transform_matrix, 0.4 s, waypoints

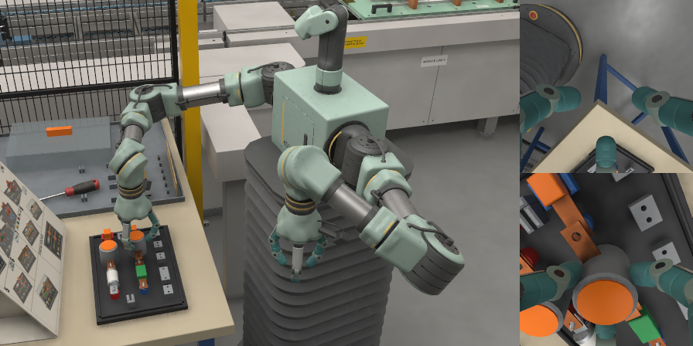R 508 -104 937, 0 0 -100, -33 94 0, 41, tips 0 -29 146, 24 14 146, -25 14 146. L 300 371 1159, 0 0 -100, 50 87 0, 47, tips 0 32 146, 27 -16 146, -27 -16 147. Base. Camera 805 1203 2027, -37 -74 -56, -90 43 3
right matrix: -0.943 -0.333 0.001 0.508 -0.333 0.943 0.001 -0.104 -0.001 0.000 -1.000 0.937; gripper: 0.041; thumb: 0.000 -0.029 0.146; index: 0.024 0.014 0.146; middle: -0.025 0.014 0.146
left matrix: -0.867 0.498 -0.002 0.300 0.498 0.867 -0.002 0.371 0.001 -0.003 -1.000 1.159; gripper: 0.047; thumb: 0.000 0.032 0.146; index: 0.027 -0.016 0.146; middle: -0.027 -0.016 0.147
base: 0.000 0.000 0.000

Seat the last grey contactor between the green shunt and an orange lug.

right matrix: -0.940 -0.340 0.001 0.508 -0.340 0.940 0.002 -0.104 -0.001 0.001 -1.000 0.931; gripper: 0.027; thumb: 0.000 -0.007 0.136; index: -0.001 -0.003 0.131; middle: 0.000 -0.004 0.131
left matrix: -0.862 0.506 0.000 0.300 0.506 0.862 -0.001 0.370 0.000 -0.001 -1.000 1.159; index: 0.028 -0.016 0.147
